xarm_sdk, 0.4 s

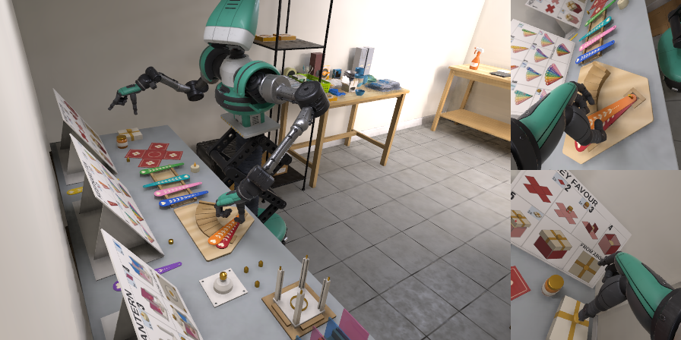R 513 -269 161, 30 -3 -95, 95 0 30, 72, tips 15 -12 123, 15 106 124, 6 44 75, -10 40 67, -21 39 59. L 329 554 35, 6 6 -100, -57 82 2, 20, tips 17 -22 106, 17 -71 108, 6 -43 74, -10 -40 66, -21 -39 60. Base. Camera 717 1381 747, -43 -76 -49, -88 47 6
right.set_servo_cartesian([513.1, -269.2, 161.0, 162.4, 1.7, 89.7])
right.set_gripper_position(637)
right.move_thumb(15.1, -12.3, 123.0)
right.move_index(15.4, 105.5, 123.8)
right.move_middle(5.9, 43.9, 74.7)
right.move_ring(-10.1, 39.9, 66.6)
right.move_little(-21.0, 39.1, 59.2)
left.set_servo_cartesian([328.9, 554.2, 34.8, 179.0, 5.0, -145.1])
left.set_gripper_position(176)
left.move_thumb(16.9, -22.5, 106.4)
left.move_index(16.7, -71.3, 107.6)
left.move_middle(6.1, -43.3, 74.0)
left.move_ring(-9.9, -40.2, 66.1)
left.move_little(-21.2, -39.4, 59.7)
base.move(0.0, 0.0, 0.0)

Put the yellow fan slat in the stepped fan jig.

right.set_servo_cartesian([513.2, -269.2, 160.9, 162.5, 1.7, 89.7])
right.set_gripper_position(633)
right.move_thumb(14.9, -11.9, 123.1)
right.move_index(15.7, 105.6, 124.2)
right.move_middle(5.8, 43.0, 75.2)
right.move_ring(-10.3, 40.3, 66.5)
right.move_little(-20.7, 39.1, 59.2)
left.set_servo_cartesian([330.1, 557.2, 43.4, 179.0, 4.8, -145.1])
left.set_gripper_position(113)
left.move_thumb(17.9, -27.5, 106.4)
left.move_index(17.8, -65.8, 107.6)
left.move_middle(6.1, -43.7, 74.0)
left.move_ring(-9.9, -40.5, 65.6)
left.move_little(-21.6, -39.4, 59.1)
